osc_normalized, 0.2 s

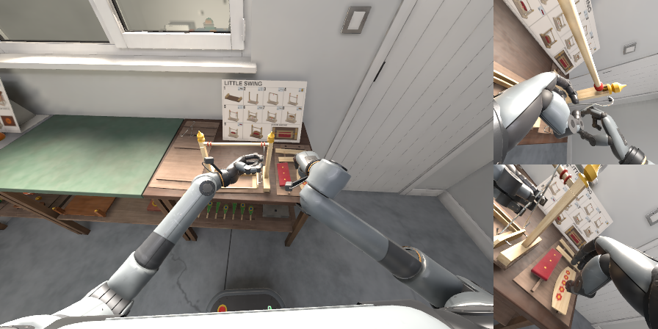R 504 -215 883, 25 -18 -95, 97 3 24, 34, tips 17 22 123, 26 72 125, 6 72 125, -13 40 67. L 522 -79 919, -13 -97 19, -92 19 34, 4, tips 17 -30 108, 25 -57 109, 6 -44 68, -13 -42 61. Base. Camera 129 -3 1347, 67 -3 -74, -4 -100 0

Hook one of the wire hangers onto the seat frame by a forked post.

[0.000, 0.000, 0.000, 0.000, 0.000, 0.000, 0.28, 0.000, 0.000, 0.000, 0.000, 0.000, 0.000, 0.000, 0.000, 0.000, 0.000, 0.000, 0.000, 0.024, -0.002, 0.000, 0.000, 0.000, 0.000, 1.00, 0.000, 0.000, 0.000, 0.000, 0.000, 0.000, 0.000, 0.000, 0.000, 0.000, 0.000, 0.000, 0.000, 0.000, 0.000]
